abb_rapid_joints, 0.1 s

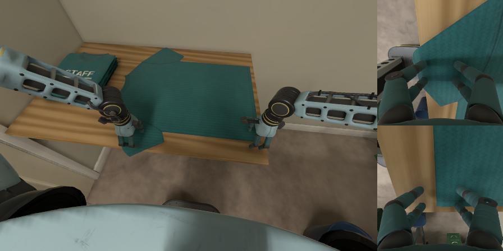R joints 101 50 -126 109 88 -61 57, 435 -220 820, 0 0 -100, 100 1 0, 59, tips 19 -38 131, 19 37 131, -19 37 131, -19 -38 131. L joints -50 136 16 124 -87 40 61, 367 267 820, 0 0 -100, 100 1 0, 50, tips 19 33 131, 19 -33 131, -19 -33 131, -19 33 131. Torso joints 678. Base. Head 8 58. Camera 122 10 1363, 52 7 -85, 14 -99 0
T_ROB_R: MoveAbsJ [101.2,49.6,-126.3,108.8,88.1,-61.4,56.7], vmax, fine, tool0;
T_ROB_R: g_MoveTo 58.9;
T_ROB_R: Set_thumb [18.6,-37.6,131.0];
T_ROB_R: Set_index [18.6,37.5,130.9];
T_ROB_R: Set_middle [-18.6,37.5,130.9];
T_ROB_R: Set_ring [-18.6,-37.8,131.0];
T_ROB_L: MoveAbsJ [-50.1,135.8,15.7,124.2,-87.2,39.7,60.5], vmax, fine, tool0;
T_ROB_L: g_MoveTo 49.5;
T_ROB_L: Set_thumb [18.6,33.1,130.8];
T_ROB_L: Set_index [18.6,-32.6,130.9];
T_ROB_L: Set_middle [-18.6,-32.6,130.9];
T_ROB_L: Set_ring [-18.6,32.7,130.9];
Set_torso [677.9];
Set_base [0.0,0.0,0.0];
Set_head [8.0,58.0];

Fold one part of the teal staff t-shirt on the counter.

T_ROB_R: MoveAbsJ [100.9,49.5,-126.3,108.7,87.9,-61.2,56.7], vmax, fine, tool0;
T_ROB_R: g_MoveTo 59.2;
T_ROB_R: Set_index [18.6,37.9,131.0];
T_ROB_R: Set_middle [-18.6,37.9,131.0];
T_ROB_R: Set_ring [-18.6,-37.9,130.9];
T_ROB_L: MoveAbsJ [-50.3,135.9,15.7,124.2,-87.4,39.6,60.7], vmax, fine, tool0;
T_ROB_L: g_MoveTo 50.1;
T_ROB_L: Set_thumb [18.6,33.3,130.8];
T_ROB_L: Set_index [18.6,-33.0,130.9];
T_ROB_L: Set_middle [-18.6,-33.0,130.9];
T_ROB_L: Set_ring [-18.6,33.1,130.9];
Set_base [0.1,0.0,0.0];
Set_head [8.2,58.0];
